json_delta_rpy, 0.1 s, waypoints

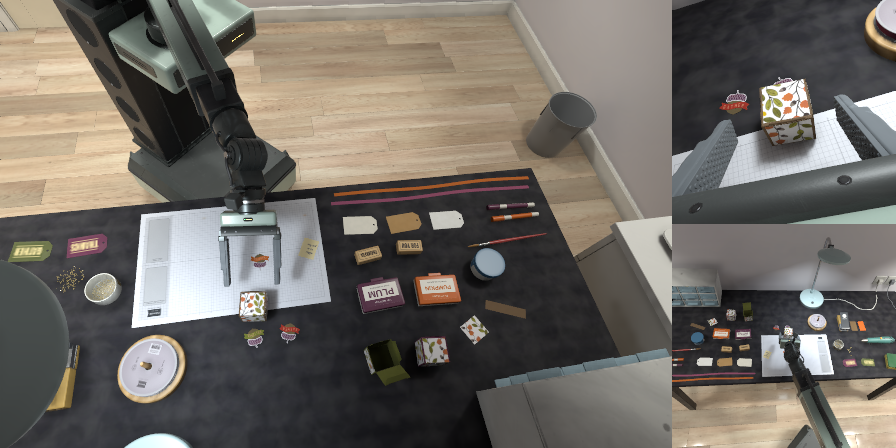R 701 -418 78, 52 -62 -59, -77 -64 0, 92. Camera 958 -567 855, -22 41 -88, 81 59 7

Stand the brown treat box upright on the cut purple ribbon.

{"arm": {"rotation": {"roll": 0.5, "pitch": 0.0, "yaw": -0.2}, "grip": 0.80}}
